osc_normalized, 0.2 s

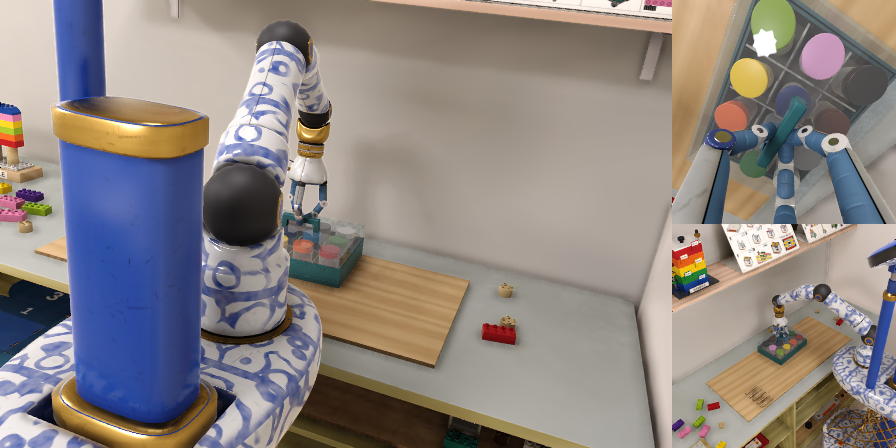R 600 137 114, -7 0 -100, 99 7 -7, 7, tips 0 -18 145, 5 6 142, -5 6 141. Base. Camera -629 -380 625, 88 31 -36, 37 -93 10

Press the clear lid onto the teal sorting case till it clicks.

[0.001, 0.002, 0.025, 0.000, 0.000, 0.000, 1.00, 0.000, 0.000, 0.000, 0.000, 0.000, 0.000, 0.000, 0.000, 0.000, 0.000, 0.000, 0.000]
